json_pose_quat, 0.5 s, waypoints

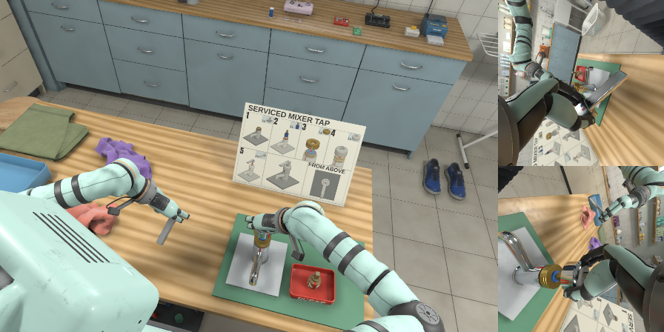R 471 -170 190, 42 0 -91, -1 100 0, 48, tips 13 9 105, 18 70 105, 3 70 105. L 432 68 211, 41 -10 -91, 24 97 0, 21, tips 13 -20 104, 18 -53 106, 4 -54 106. Base. Camera -51 -203 1001, 67 11 -74, 23 -97 6
{"right": {"position": [0.471, -0.170, 0.190], "rotation": [0.214, -0.003, 0.977, 0.000], "gripper": 0.048, "thumb": [0.013, 0.009, 0.105], "index": [0.018, 0.070, 0.105], "middle": [0.003, 0.070, 0.105]}, "left": {"position": [0.432, 0.068, 0.211], "rotation": [0.213, 0.119, 0.969, -0.026], "gripper": 0.021, "thumb": [0.013, -0.020, 0.104], "index": [0.018, -0.053, 0.106], "middle": [0.004, -0.054, 0.106]}, "base": [0.000, 0.000, 0.000]}

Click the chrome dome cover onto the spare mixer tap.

{"right": {"position": [0.471, -0.171, 0.163], "rotation": [0.214, -0.001, 0.977, 0.000], "gripper": 0.033, "thumb": [0.014, 0.037, 0.098], "index": [0.017, 0.052, 0.102], "middle": [0.004, 0.058, 0.103]}, "left": {"position": [0.432, 0.069, 0.211], "rotation": [0.213, 0.119, 0.969, -0.027], "gripper": 0.006, "thumb": [0.016, -0.042, 0.097], "index": [0.017, -0.039, 0.101], "middle": [0.004, -0.050, 0.104]}}
